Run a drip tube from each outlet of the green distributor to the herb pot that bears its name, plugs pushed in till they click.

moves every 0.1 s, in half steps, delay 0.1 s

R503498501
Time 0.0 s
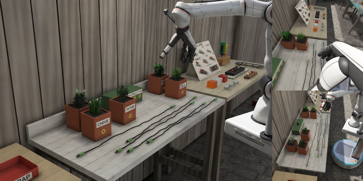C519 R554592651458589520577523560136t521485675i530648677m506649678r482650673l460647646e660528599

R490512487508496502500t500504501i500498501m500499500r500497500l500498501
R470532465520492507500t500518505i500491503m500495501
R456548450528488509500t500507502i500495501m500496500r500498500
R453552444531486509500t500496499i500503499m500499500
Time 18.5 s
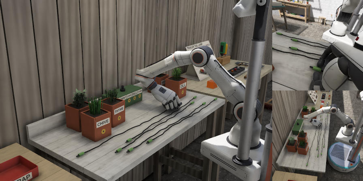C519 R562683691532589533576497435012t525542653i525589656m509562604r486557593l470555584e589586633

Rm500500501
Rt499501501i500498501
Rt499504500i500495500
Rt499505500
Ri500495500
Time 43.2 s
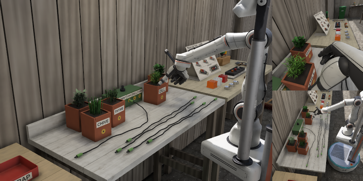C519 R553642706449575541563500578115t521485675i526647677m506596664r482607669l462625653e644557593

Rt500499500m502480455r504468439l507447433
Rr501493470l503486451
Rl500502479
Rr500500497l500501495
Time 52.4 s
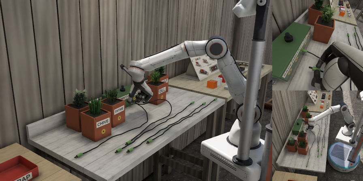C519 R497667664461591511566519573000t525550654i526578657m509564589r486561580l469560572e600569605

R489514493
hold
Rt502508497i502493497
Rt502505498i501495498
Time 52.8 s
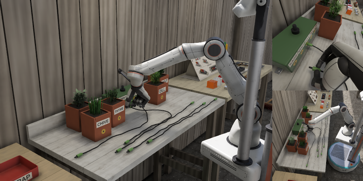C519 R494671661459591509561520576000t525550654i526578657m509564589r486561580l469560572e597571605

R503498501t501504498i500496498
Ri500496498
Rm500499501l501499501
Rt501505498r500500501
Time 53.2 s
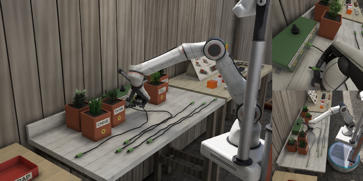C519 R494671662459591509561521576000t525550654i526579657m509564589r486561580l469560572e597571605

hold
hold
R491502508
R476506519499502498500
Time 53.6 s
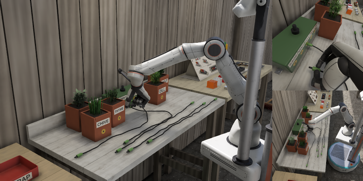C519 R493671662459591509561521576000t525550654i526579657m509563590r486561581l469559573e597571605

R469510526499504498500
R468508524499504498500
R471506522t501506497i501495497r500500499
R478504518498502501500t501505498i501495498
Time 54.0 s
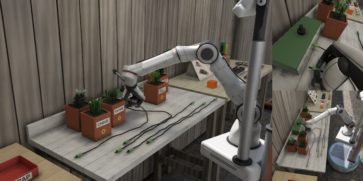C519 R486673667461592509563520575000t525550654i526579657m509563590r486561581l469559573e590576608

R488500512i501496498m500501499l500501499
R498498504
Rm500500501l501500500
hold
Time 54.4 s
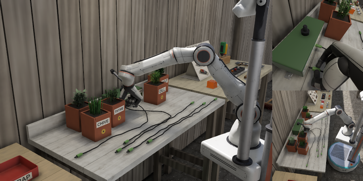C519 R484674669461592508564521574000t525550654i526579657m509564589r486561580l469560572e587579609

hold
R498494501
R491492505
R490492506
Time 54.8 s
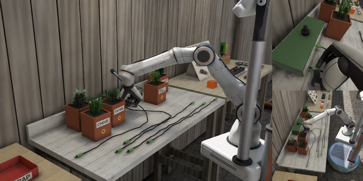C519 R483674669460591508564521574000t525550654i526579657m509564591r486561580l469559573e587579609

R493496504
R497498502501502502500
Ri501495497m500500499
R501498502t502506498i501494497
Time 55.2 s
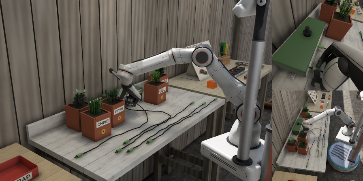C519 R482673670460591509564521574000t525551654i526579657m509564591r486561580l469559573e585580610

Rt502507497i501493497
Rt502508496i501492496
R505496497t502509496i501491496r499501499
R510496494
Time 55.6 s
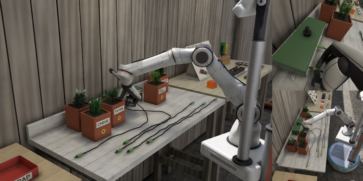C519 R482673670460591509564521574000t525551654i526578657m509564590r486561580l469559573e585580610

R515498491i501492496m500500499
R516498488t501506497i501495497l500500499
R513498490t501504498i501497498
Rm500500501l501500500
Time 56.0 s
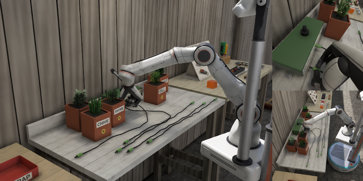C519 R484673668460591509564521574000t526550654i526578657m509564589r485561579l469559572e587578609

Rr500500501l501500501
hold
R503498501
R499498505499498498500
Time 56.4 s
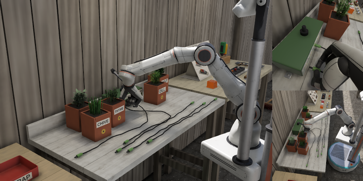C519 R484673668460591509564521574000t526550654i526578657m509564590r486561580l469559573e588578609

R493498509499494498500
R492500510499494498500
R493498509499494498500
R495498508
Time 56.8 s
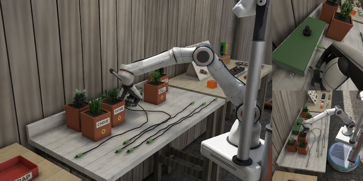C519 R482674670461592507562520576000t526550654i526578657m509564590r486561580l469559573e586579610

R494498506
hold
hold
hold
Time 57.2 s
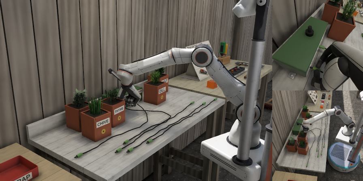C519 R481674671462592506561520576000t526550654i526578657m509564590r486561580l469559573e585581611

hold
R499496503t501508497i501493497m500500502r500499501l501499501
R497496502t501512495i501489495
Rt502514493i502487493m500500501r500500499
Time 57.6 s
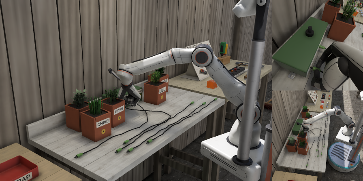C519 R481674671461592506561520576000t525551654i526578657m509564591r486560581l469558573e585581611

R498498501t503517491i504484490m500500499l500501499
R499498503t503520490i504481489m500500498
Rt503521488i501478485
R497496499t505523487i497475483
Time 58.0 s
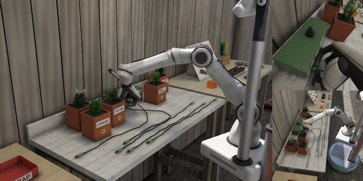C519 R481673672461592506561521576000t524552654i531579658m509564590r486561580l469559573e585581611

R499500503500502500500t506526485i504473481r500501499
R496498509500506500500t505524486i505477484m500501499
R493498511500508500500t505524486i505477485l500500499
R492496514
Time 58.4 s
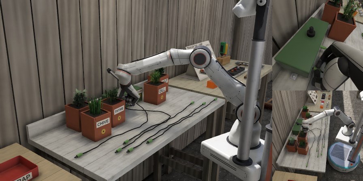C519 R479674672462592507563520575000t524551655i526578657m509564589r486561580l469559572e583583611

R492496514501504502500t507527484i506475483l501500500
R492496514
R492496514
hold
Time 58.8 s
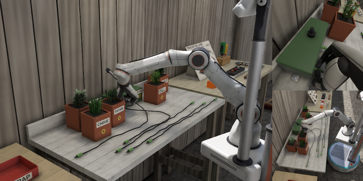C519 R478674673462592508565520573000t523552655i526578658m509564589r486561579l469559572e581585612

Rt505526484i506474481
R497496511500498500500
R501496506500496500500
R504496502500496500500
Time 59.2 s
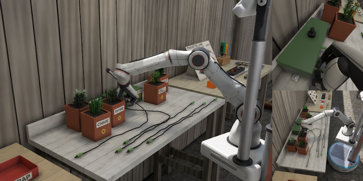C519 R478674673462592508564520574000t523551655i526578657m509564589r486561579l469559572e581585612

R507496500500496500500
hold
hold
R502496503t503520489i504480487
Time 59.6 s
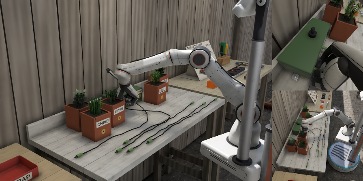C519 R478674673462592507562520576000t524551655i526578657m509564588r486561579l469559572e582583612

R500496504t501507497i501493496
Rt500499500i500501500
R504496502t500498500
R504496500t501498500i500502500
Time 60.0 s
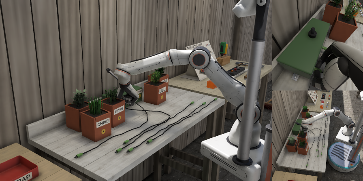C519 R478673673462592507562520575000t523550655i526578657m509564589r486561579l469559572e582584612

R505498497t501498500i500503500
R505496497t500495500i499507500m500499503r500499502l500499502
R505490497t500490500i498512499m500499508r500500505
R509474495t500486500i498515499m500499508r500499506l501497507
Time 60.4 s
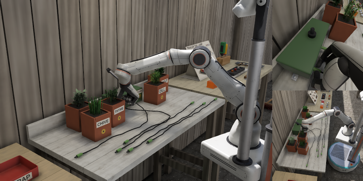C519 R479673673462592507562520576007t524546655i526584657m509564591r486561581l468559573e583583612

R515460493t500491500m500500509r500495507l501498505
R536452495502508499500t500497500m499499508r500497508l502497505
R562454498501518497500m499499507l501498504
R579464507502528496500m500499504r500500503
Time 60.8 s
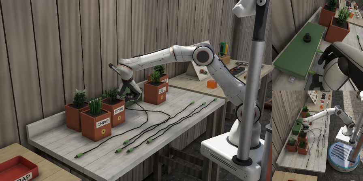C519 R484665672462592509565520573023t524535655i524597656m509562603r486557590l470555580e586579610

R589480517503534493500r500500503l500500502
R592492522505538492500r500500502l501501502
R596494524505540492500
R592496522505540492500l500501502
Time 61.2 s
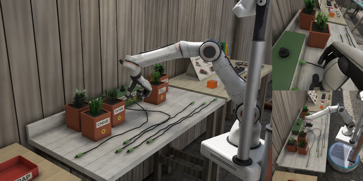C519 R503661676469593520582516555022t524536655i524597657m509562605r486557594l470555583e594574610

R593498523505540492500
R593502523503538493500
R593504523503540493500
R595504522504540491500
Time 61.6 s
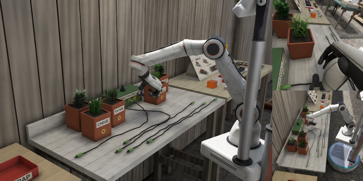C519 R523661682479593530595512530022t524536655i524597657m509562605r486557594l469555585e599571611

R596506524504540491500
R593508523505540492500
R593510526505540492500
R593512526505540492500
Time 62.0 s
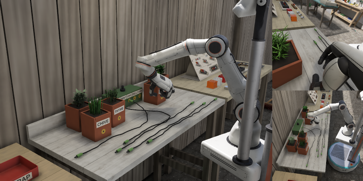C519 R544663687493593537600507502022t524536655i524597657m509562605r486557594l469556585e603569613

R592514524505540492500
R594516525505540492500
R593518526503540493500
R593520526503540493500
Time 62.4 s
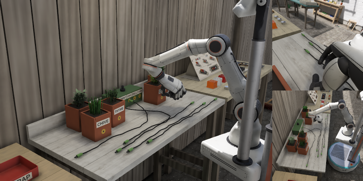C519 R564666693508591540596503473022t524536655i524597657m509562605r486557594l469556585e605569618

R593522526505538492500
R593526526505538492500
R587526525503536493500
R553516515501522495500
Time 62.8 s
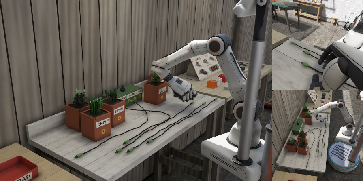C519 R584671698523589538585501447022t524536655i524597657m509562605r486557594l469556585e608570624

R518504503501508497500
hold
hold
hold
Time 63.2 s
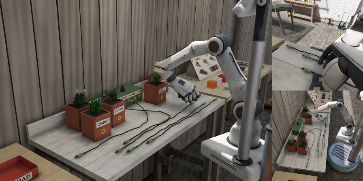C519 R589673700527589537581500442022t524536655i524597657m509562605r486557594l469556585e608571627

hold
R515514517499502498500t500505500i500495500
R527532533496502498500
R529540534496502498500i501495500
R524536525499502498500t500502500
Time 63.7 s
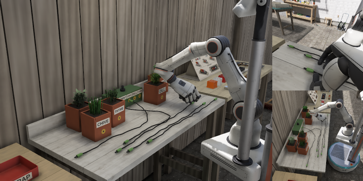C519 R592676703529589535581498441017t524539655i524594657m509562605r486557594l469556585e607573631

R513528513
R505520504500500500500t501503498i501494498m500500499r500500498l501500499
R502510499t501500500i499500500m500500501r499500500l501500500
R502506499t500503499i500496499m500500499r500500499l500500499
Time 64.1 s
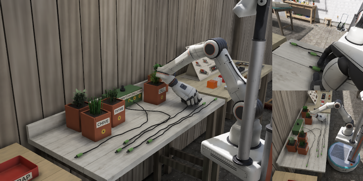C519 R595683707530589535580497440012t524542654i525590656m509562605r486557593l470555585e606576635

Rt500499501i500502501m500500501r500500501l500500501
hold
Rt499501502i500498501
Rt499504501i500495500
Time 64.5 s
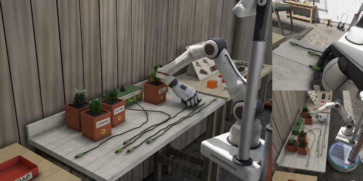C519 R595683706530589535580497440011t525544653i525590656m509561605r486557594l470555585e606576635

Ri500495500
Rt499504501i500495500
Ri500495500
Ri501495500
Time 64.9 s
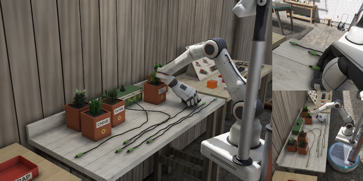C519 R594683707530589535580497440005t525547654i525585657m509561606r486557594l470555585e606576635

Rt499503500i501494500
Rt499504500i501494500
Rt499500500i500499499
Rt499503498i500497497m500500499r500500499l501500498
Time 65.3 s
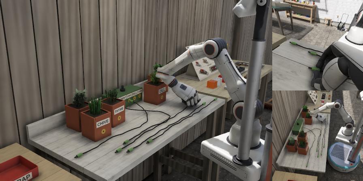C519 R594683707530589535580497440000t525549655i526579658m509561606r486557594l470555585e606576635

Rt500506497i501494496m500500495r500500496l501500496
Rt500509497i501492496
R502500499m500500495r500500496l501501496
Rt500509497i501492497m500500495r500500496l501501496
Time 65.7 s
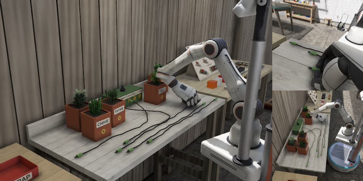C519 R595683707530589535580497440000t525549654i526578656m509562601r486557591l470556582e606576635

Rr500500496
Rm500500496r500501496l500501497
Rm500500496r500501496l500501497
hold
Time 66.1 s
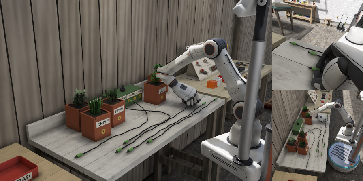C519 R595683706530589534580497440000t525550654i526578657m509562596r486557586l470557577e606576635

Ri502492496m500500496r499501496l500501497
hold
Rm500501497r499502498l500501498
hold
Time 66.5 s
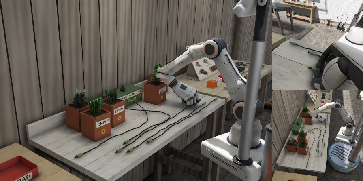C519 R595683706530589534580497440000t525550654i527578657m510562591r486558581l469558574e606576635

Rm500502499r500502499l500501499
R502498499
R502490499
R500476500
R499454503500496500500t501507497i500494497m500500499r500501499
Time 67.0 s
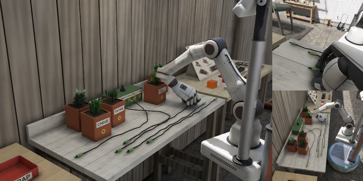C519 R595682706530589534580496440000t525550654i527578657m509564589r486560580l469560572e606576635

R499440505500492500500t501504498i500497498
R493448516500480500500t501505498i500496498m499500500
R488466526500470500500t501506498i501495498
R484480531500466500500t501507497i501494497
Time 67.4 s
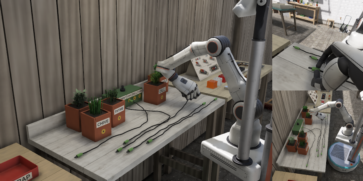C519 R593671709525589537586497449000t525550654i526578657m509564589r486561579l469560572e609572630

R484482531503464501500t501506498
R484484531501462502500t501504498i501495498m501500500
R485488530501464502500t500505498
R485490530501464502500t500507497i501494497
